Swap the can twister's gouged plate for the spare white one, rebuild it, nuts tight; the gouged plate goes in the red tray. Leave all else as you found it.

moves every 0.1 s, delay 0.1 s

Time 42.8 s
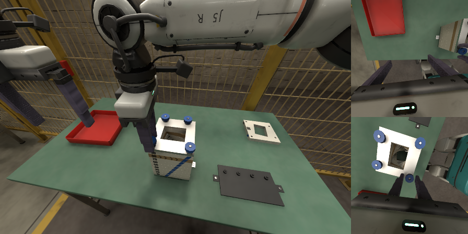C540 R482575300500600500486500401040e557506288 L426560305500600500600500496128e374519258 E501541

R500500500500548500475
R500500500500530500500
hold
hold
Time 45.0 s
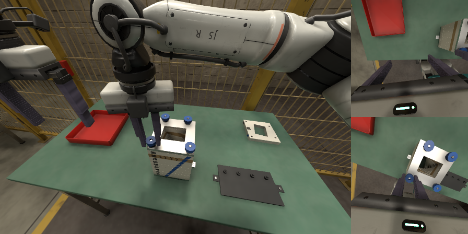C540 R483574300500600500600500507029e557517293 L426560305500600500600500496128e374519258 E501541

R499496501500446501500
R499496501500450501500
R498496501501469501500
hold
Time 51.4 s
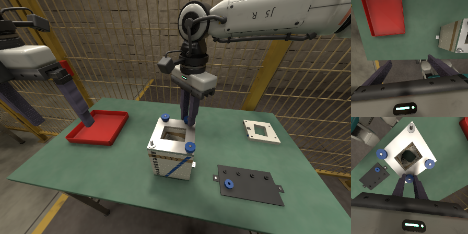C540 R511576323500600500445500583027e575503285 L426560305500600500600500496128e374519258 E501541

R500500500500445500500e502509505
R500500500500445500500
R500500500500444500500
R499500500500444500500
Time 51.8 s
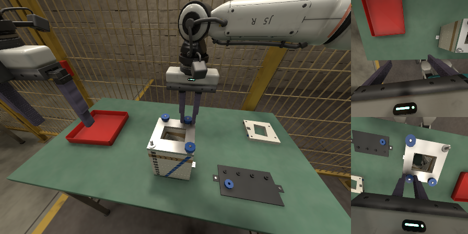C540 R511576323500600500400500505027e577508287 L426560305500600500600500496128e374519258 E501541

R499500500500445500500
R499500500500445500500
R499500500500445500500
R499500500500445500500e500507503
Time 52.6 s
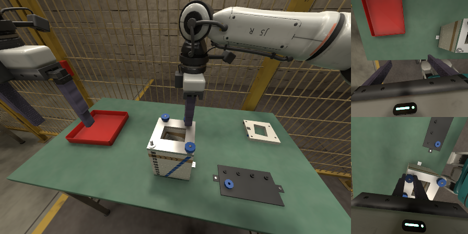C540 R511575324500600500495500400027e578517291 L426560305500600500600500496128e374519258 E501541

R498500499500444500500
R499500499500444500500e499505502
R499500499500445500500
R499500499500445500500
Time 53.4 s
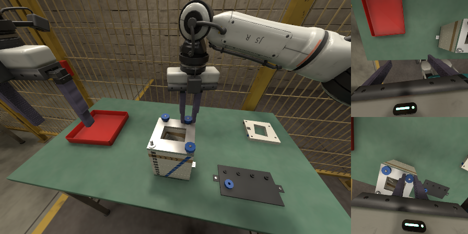C540 R511575324500600500599500515027e578524293 L426560305500600500600500496128e374519258 E501541

R500500499500448500513e499502501
R500500499500468500500
R500500499500489500500
hold
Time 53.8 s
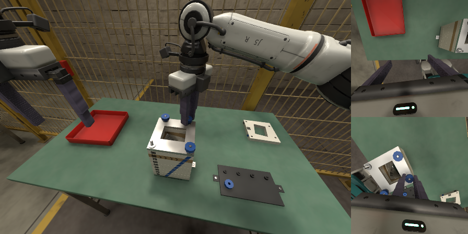C540 R511575324500600500567500574027e578525294 L426560305500600500600500496128e374519258 E501541

R500500500500504500500
R500500500500524500500
R500500500500546500500
R500500500500556500500
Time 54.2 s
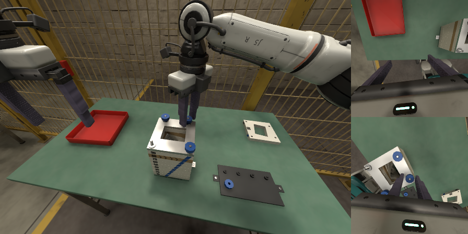C540 R511575323500600500576500565040e578525294 L426560305500600500600500496128e374519258 E501541

R500500500500557500500
R500500501500558500500
R500500500500558500500e501491497
R500500500500558500500
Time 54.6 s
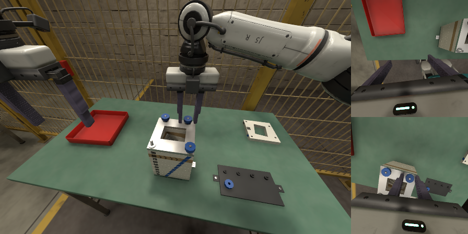C540 R511575324500600500599500485040e578523293 L426560305500600500600500496128e374519258 E501541

R500500500500558500500
R500500500500557501500
R500500500500557500500
R500500500500558500500e500489496
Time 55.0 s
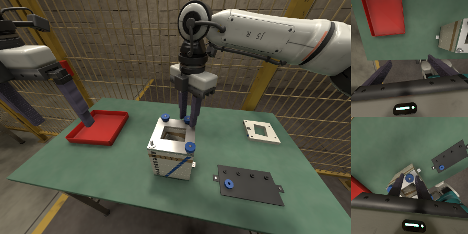C540 R511575323500600500552500415040e578519292 L426560305500600500600500496128e374519258 E501541

R500500500500558500500
R500499500501557500500
R500499500501557500500
R500500500500558500500
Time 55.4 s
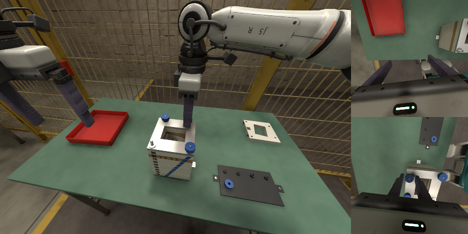C540 R511575324500600500479500402040e578515291 L426560305500600500600500496128e374519258 E501541

R500500500500558500500
R500500500500557500500e499487494
R500500500500557500500
R500500500501558500500
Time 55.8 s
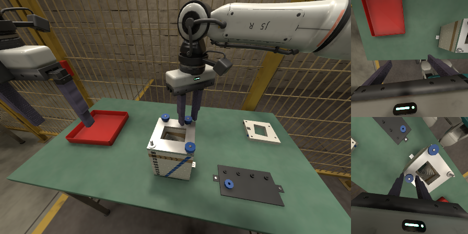C540 R511575323500600500407500463040e577510289 L426560305500600500600500496128e374519258 E501541

R500500500501558500500
R500500500500557500500
R500500500500557500500
R500500500500558500500e495485492
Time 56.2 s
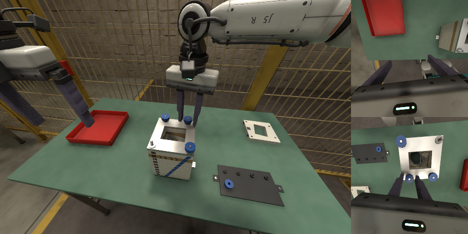C540 R511576323500600500412500547040e576506286 L426560305500600500600500496128e374519258 E501541

R500500499500558500500
R500499500500557500500
R500500500500553500475
R500500500500534500500
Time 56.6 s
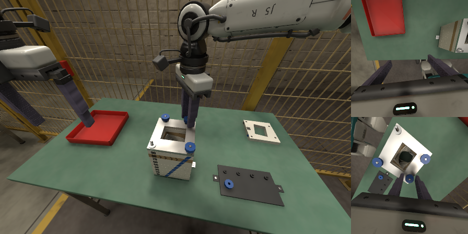C540 R511576323500600500479500598040e573500283 L426560305500600500600500496128e374519258 E501541

hold
hold
hold
R499500500500500500500
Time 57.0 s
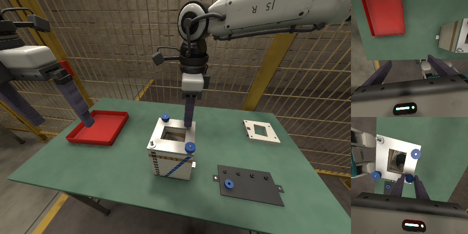C540 R511575324500600500509500600028e573498282 L426560305500600500600500496128e374519258 E501541

hold
hold
R499500500500476500500
R499500500500452500500
R500500500500442500500
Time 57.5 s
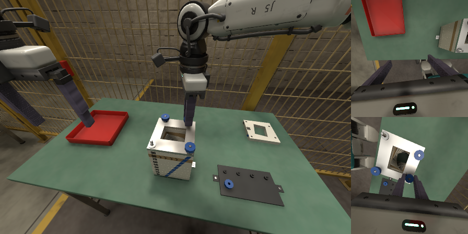C540 R511575324500600500485500599028e573499283 L426560305500600500600500496128e374519258 E501541

R499500500500441501500
R499500500500442501500
R499500500500442500500
R499500500500442500500e503510505
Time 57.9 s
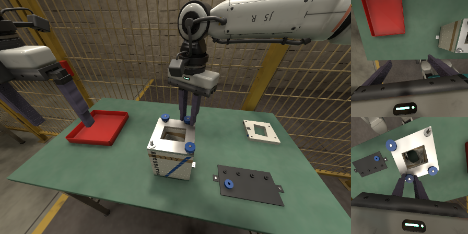C540 R511575324500600500415500552028e576505286 L426560305500600500600500496128e374519258 E501541

R499500500500442500500
R499500500499443500500
R499500500499443500500
R499500500500442500500
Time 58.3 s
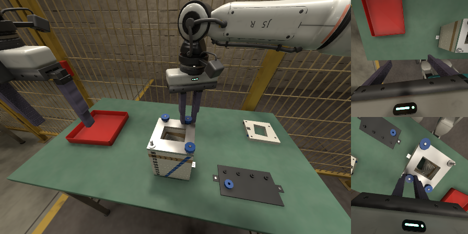C540 R511575323500600500405500469028e577510288 L426560305500600500600500496128e374519258 E501541

R499500500500442500500
R499500500500442500500e501508503
R499500500500442500500
R499500500500442500500
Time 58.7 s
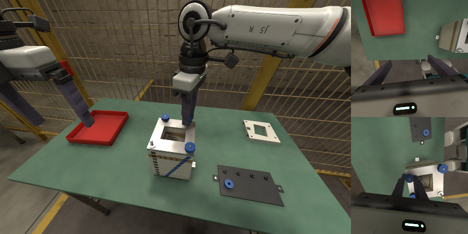C540 R511575324500600500463500407028e578514290 L426560305500600500600500496128e374519258 E501541

R499500500500442500500
R499500500500443500500
R499500500500443500500
R499500500500442500500e499505502
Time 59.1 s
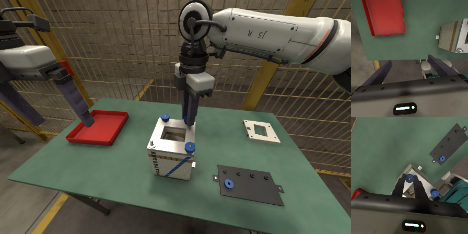C540 R511575324500600500547500412028e578519292 L426560305500600500600500496128e374519258 E501541

R499500500500442500500
R499500500499442500500
R499500499499442500500
R499500499500442500500
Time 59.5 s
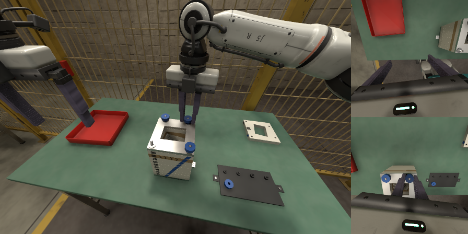C540 R511575324500600500598500479028e578522293 L426560305500600500600500496128e374519258 E501541

R499500500500442500500
R499500500500442500500
R499500500500446500512
R499500500500467500500
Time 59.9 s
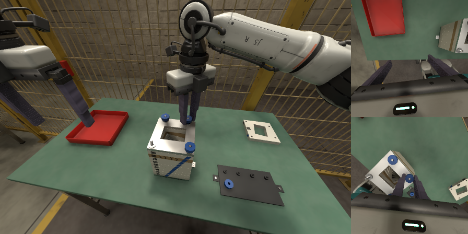C540 R511575324500600500579500561028e577525294 L426560305500600500600500496128e374519258 E501541

R500500500500488500500
hold
hold
R500500500
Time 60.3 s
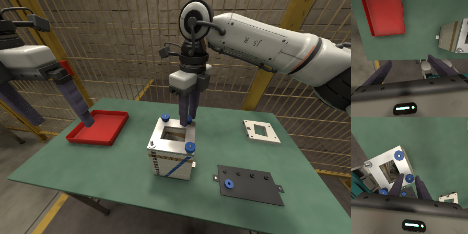C540 R511575324500600500565500576040e577526294 L426560305500600500600500496128e374519258 E501541

R500500500500505500500e501497499
R500500500500525500500e501493498
R500500500500546500500
R500500500500555500500
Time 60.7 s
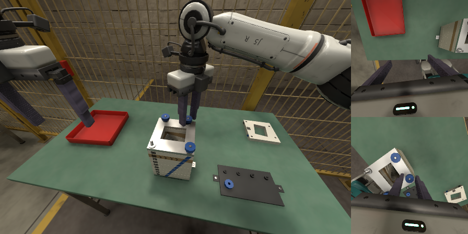C540 R511575324500600500582500557040e577525294 L426560305500600500600500496128e374519258 E501541

R500500500500557500500
R500500500500558500500
R500500500500558500500
R500500500500558500500
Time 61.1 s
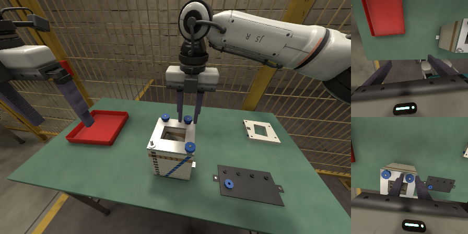C540 R511575324500600500597500474040e578522293 L426560305500600500600500496128e374519258 E501541

R500500500500557500500e500490497
R500500500500557500500
R500499500500558500500
R500500500500558500500
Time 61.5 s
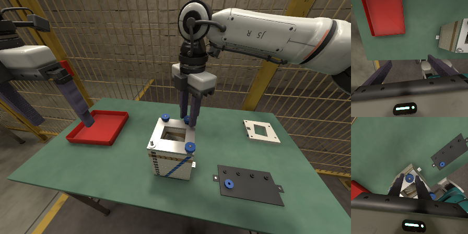C540 R511575324500600500543500410040e578519292 L426560305500600500600500496128e374519258 E501541

R500500500500557500500
R500500500501557500500
R500500500501558500500e500488495
R500500499500558500500
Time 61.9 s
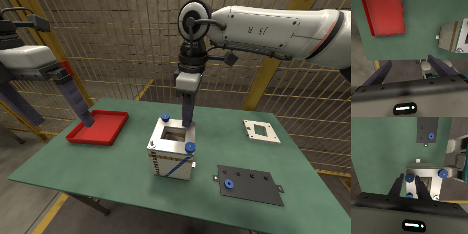C540 R511575324500600500459500409040e578516291 L426560305500600500600500496128e374519258 E501541

R499500499500557501500
R500500500500557500500
R501500501500558500500
R500500500500558500500e497486494
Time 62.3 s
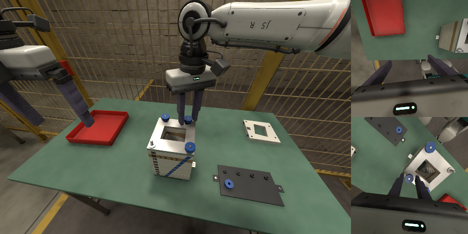C540 R511575323500600500407500463040e577511289 L426560305500600500600500496128e374519258 E501541

R500499500500558500500
R500499500500557500500
R500500500500557500500
R500500500500558500500
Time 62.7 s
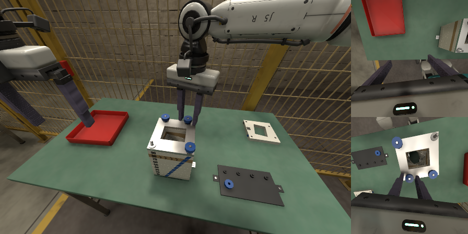C540 R511575324500600500417500556040e576506286 L426560305500600500600500496128e374519258 E501541

R500500500500558499500
R500500500500557499500
R500500500500553500475e493485491
R500500500500534500500
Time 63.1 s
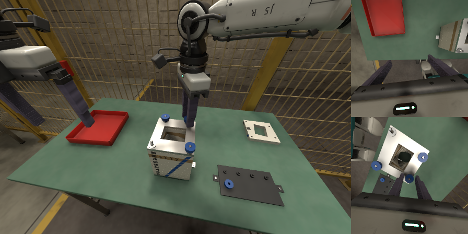C540 R511575324500600500489500599040e574501284 L426560305500600500600500496128e374519258 E501541

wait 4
R500500500500500500500
hold
hold
R500500500500476500500
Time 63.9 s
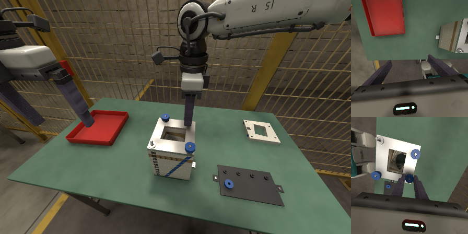C540 R511575324500600500509500600029e572498282 L426560305500600500600500496128e374519258 E501541

R500500500500452500500
R500500500500443500500
R500500500500442500500
R500500500500442500500
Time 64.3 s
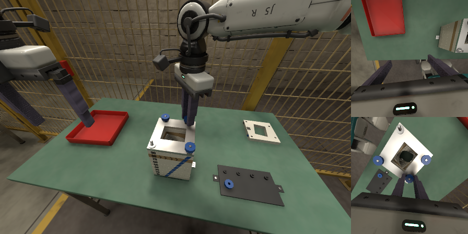C540 R511575323500600500454500589029e574502284 L426560305500600500600500496128e374519258 E501541

R500500500499443500500
R500500500499443500500
R500500500500442500500
R499500500500442500500
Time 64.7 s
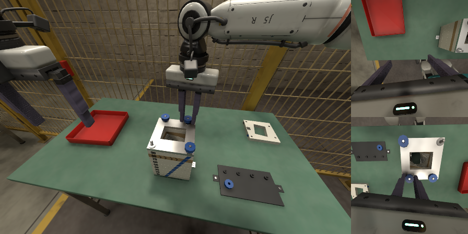C540 R511575323500600500402500522029e577508287 L426560305500600500600500496128e374519258 E501541

R499500500499442500500e501509504
R499500500499442500500
R499500500500442500500
R499500500500443500500
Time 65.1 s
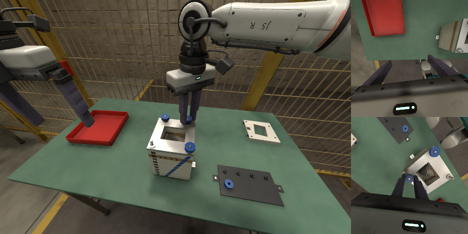C540 R511575323500600500421500439029e577512289 L426560305500600500600500496128e374519258 E501541

R499500500500443500500
R499500500500442500500
R499500500500442500500e501507502
R499500500500442500500
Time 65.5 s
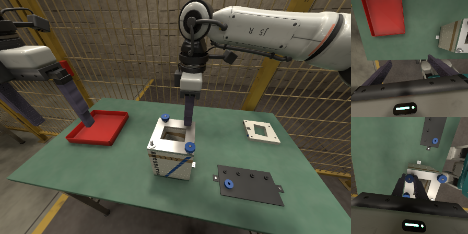C540 R511575324500600500495500400029e578517291 L426560305500600500600500496128e374519258 E501541

R499500500500442500500
R499500499500442500500
R499500499500442500500
R499500499500442500500
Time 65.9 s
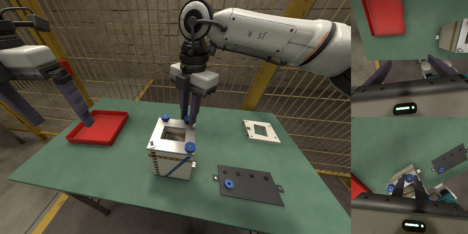C540 R511575324500600500573500432029e578520292 L426560305500600500600500496128e374519258 E501541

R499500499500442500500e498504502
R499500499500442500500
R499500499500442500500
R499500499500443500500
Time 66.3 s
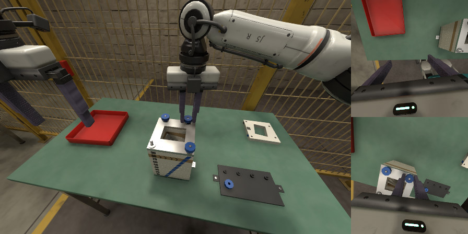C540 R511575324500600500599500512029e578523293 L426560305500600500600500496128e374519258 E501541

R500500499500447500511
R500500499500466500500
hold
R500500499500498500500
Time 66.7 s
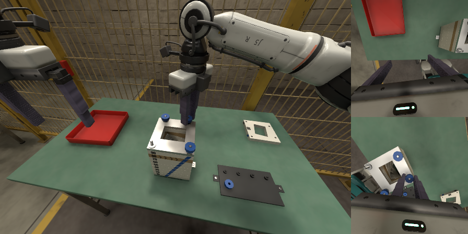C541 R511575324500600500567500574029e578526294 L426560305500600500600500496128e374519258 E501541

hold
hold
R500500501500505500500
R500500500500525500500
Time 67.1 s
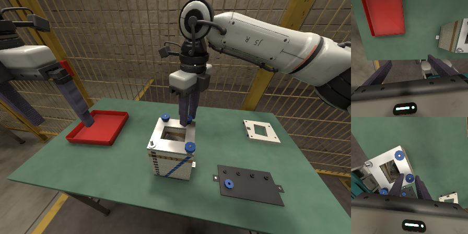C540 R511575323500600500565500576040e578526294 L426560305500600500600500496128e374519258 E501541

R500500500500546500500
R500500500500555500500e500491498
R500500500500557500500
R500500500500558500500
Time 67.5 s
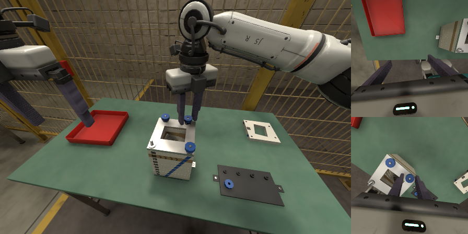C540 R511575323500600500596500528040e578524294 L426560305500600500600500496128e374519258 E501541

R500500500500558500500
R500500500500558500500
R500500500500557501500
R500500500500557501500e502490496
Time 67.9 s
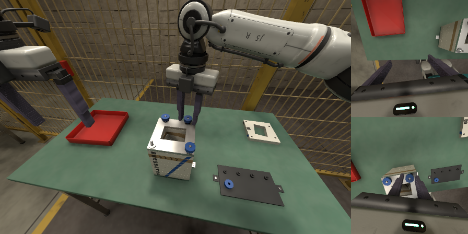C540 R511575323501600500583500444040e578521293 L426560305500600500600500496128e374519258 E501541

R500500500500558500500
R500499500500558500500
R500500500500557500500
R500500500500557500500
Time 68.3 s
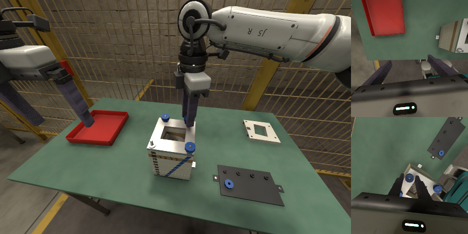C540 R511575323500600500511500401040e578517291 L426560305500600500600500496128e374519258 E501541

R500500500500558500500
R500500500500558500500e500488495
R500500500501558500500
R500499500501557500500
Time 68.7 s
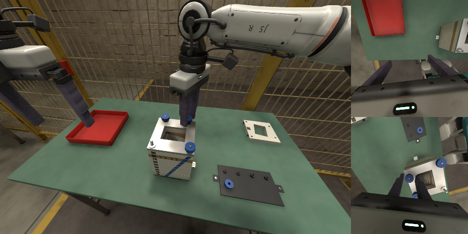C540 R511575323500600500431500427040e577513290 L426560305500600500600500496128e374519258 E501541

R500500500500557500500
R500500500500558500500
R500500500500558500500
R500500500500557500500e497486493
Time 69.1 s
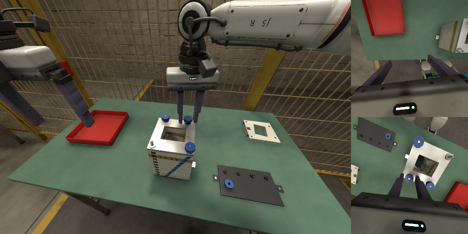C540 R511575324500600500400500506040e577509288 L426560305500600500600500496128e374519258 E501541

R500500500501557500500
R500499500500558500500
R500500500500558500500
R500500500500557500500
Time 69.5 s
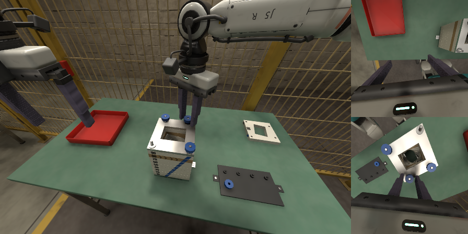C540 R511575323500600500440500580040e575503285 L426560305500600500600500496128e374519258 E501541

R500500500500553500475
R500500500500534500500
hold
hold
